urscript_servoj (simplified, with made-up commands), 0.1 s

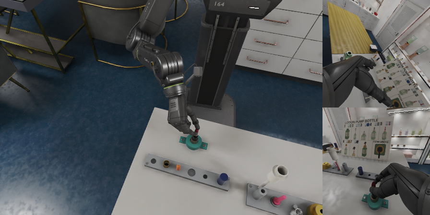R joints 24 26 -27 112 32 -64 63, 552 -80 86, 13 66 -74, 98 -19 0, 1, tips 14 30 104, 13 50 105, 6 37 57, -8 35 51, -18 34 46. L joints 145 61 -121 128 -119 69 -6, 534 215 406, 79 -53 -32, -42 -84 36, 81, tips 13 10 103, 18 -89 104, 3 -89 105, -11 -90 102, -24 -88 86. Torso joints 731. Base. Camera 882 -117 640, -57 -11 -81, -20 98 0
right: servoj([0.4121, 0.4624, -0.4634, 1.9495, 0.5576, -1.1207, 1.0946])
right: rq_move(252)
right: set_thumb([0.014, 0.030, 0.104])
right: set_index([0.013, 0.050, 0.105])
right: set_middle([0.006, 0.037, 0.057])
right: set_ring([-0.008, 0.035, 0.051])
right: set_little([-0.018, 0.034, 0.046])
left: servoj([2.5284, 1.0580, -2.1090, 2.2372, -2.0769, 1.2000, -0.1080])
left: rq_move(0)
left: set_thumb([0.013, 0.010, 0.103])
left: set_index([0.018, -0.089, 0.104])
left: set_middle([0.003, -0.089, 0.105])
left: set_ring([-0.011, -0.090, 0.102])
left: set_little([-0.024, -0.088, 0.086])
set_torso([0.731])
set_base([0.000, 0.000, 0.0000])

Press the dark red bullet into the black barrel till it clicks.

right: servoj([0.4157, 0.4741, -0.4681, 1.9321, 0.6014, -1.0985, 1.0549])
right: rq_move(253)
right: set_thumb([0.014, 0.033, 0.103])
right: set_index([0.014, 0.047, 0.104])
right: set_middle([0.006, 0.037, 0.056])
right: set_ring([-0.008, 0.035, 0.050])
right: set_little([-0.017, 0.034, 0.045])
